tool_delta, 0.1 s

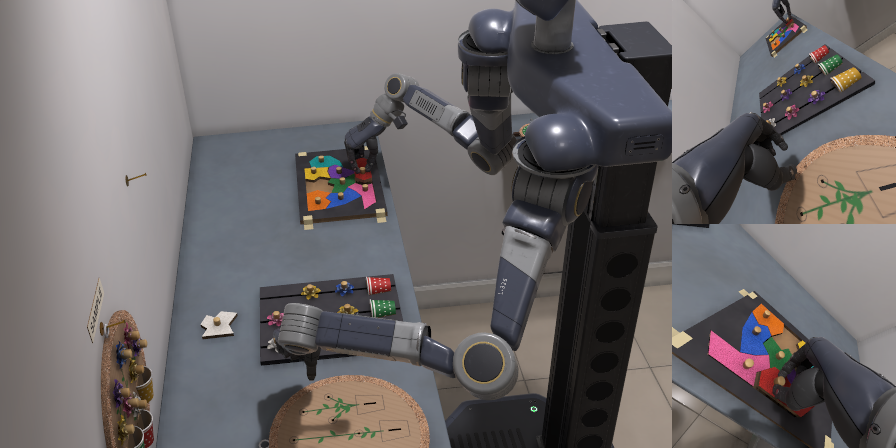R -7 1168 1822, 0 100 0, -99 0 -16, 3, tips 15 33 124, 16 58 126, 7 45 64, -10 42 58, -22 42 52. L -122 1132 1093, 0 100 0, 20 0 -98, 13, tips 15 -27 124, 15 -67 125, 6 -44 74, -10 -40 66, -21 -39 60. Base. Camera 1992, -4 59 80, 100 6 0

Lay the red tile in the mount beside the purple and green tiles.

R500500500500499499497t501508498i501492498m500500500r500500500l501500500 L500500500500500500499t500500500i500500500m500500500r500500500l500500500 B500500500
